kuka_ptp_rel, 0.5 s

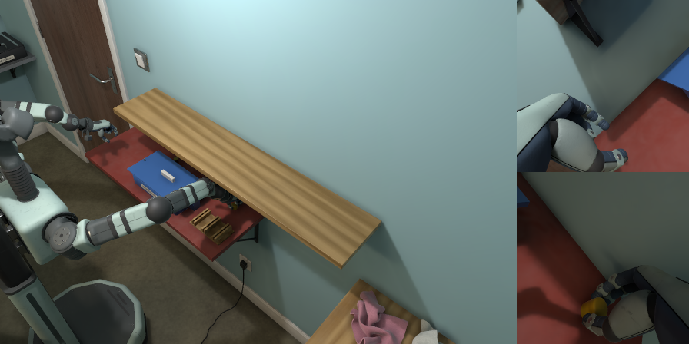R joints 113 35 39 65 29 -11 -51, 676 -328 818, 2 -1 -100, 100 5 2, 15, tips 13 27 104, 20 54 105, 5 54 105, -8 34 48. L joints 161 60 34 130 50 16 -25, 491 265 955, 26 -9 -96, -97 -5 -26, 18, tips 13 -18 104, 13 -61 105, 5 -36 62, -8 -34 56. Torso joints 602. Base. Camera -100 -1203 2116, 53 50 -69, 70 -72 1

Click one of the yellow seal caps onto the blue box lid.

R: PTP_REL {A1 2.37, A2 3.12, A3 1.46, A4 4.79, A5 0.40, A6 3.46, A7 -0.77}
R: GRIP(0.1)
R: SET_ring({ring_x 0.0, ring_y 0.9, ring_z -0.9})
L: PTP_REL {A1 0.50, A2 -0.19, A3 0.23, A4 -0.22, A5 0.36, A6 -0.70, A7 0.18}
L: GRIP(18.0)
SET_torso({t1 -3.9})
